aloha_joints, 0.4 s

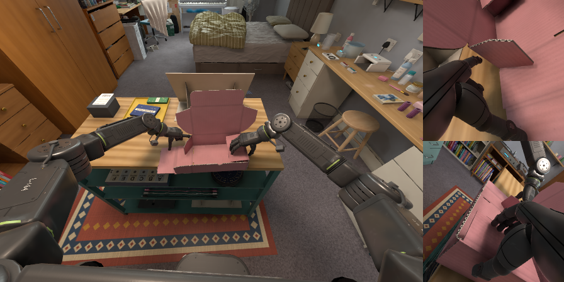R joints 50 36 -55 79 100 -68 -66, 525 -105 872, -1 18 -98, -2 98 18, 65, tips 13 1 104, 18 78 106, 3 78 105, -11 78 102, -23 78 91. L joints 67 36 -89 58 121 -43 -66, 610 187 812, 3 -6 -100, -42 90 -7, 78, tips 23 13 101, 22 -121 81, 5 -34 54, -8 -31 50, -18 -32 46. Torso joints 734. Base. Camera 129 1 1401, 65 3 -76, 5 -100 0
[1.167, 0.636, -1.561, 1.004, 2.104, -0.759, -1.144, 0.96, 0.023, 0.013, 0.101, 0.022, -0.121, 0.081, 0.005, -0.034, 0.054, -0.008, -0.031, 0.050, -0.018, -0.032, 0.046, 0.873, 0.621, -0.967, 1.382, 1.737, -1.193, -1.149, 0.80, 0.013, 0.001, 0.104, 0.018, 0.078, 0.106, 0.003, 0.078, 0.105, -0.011, 0.078, 0.102, -0.023, 0.078, 0.091, 0.734, 0.000, 0.000, 0.000]

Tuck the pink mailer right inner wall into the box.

[1.122, 0.640, -1.528, 0.992, 2.138, -0.740, -1.200, 0.77, 0.031, 0.004, 0.103, 0.022, -0.120, 0.082, 0.005, -0.033, 0.055, -0.009, -0.031, 0.050, -0.017, -0.031, 0.047, 0.897, 0.581, -0.969, 1.273, 1.757, -1.250, -1.248, 0.65, 0.013, 0.009, 0.104, 0.018, 0.072, 0.105, 0.003, 0.073, 0.105, -0.011, 0.072, 0.102, -0.023, 0.072, 0.092, 0.733, 0.000, 0.000, 0.000]
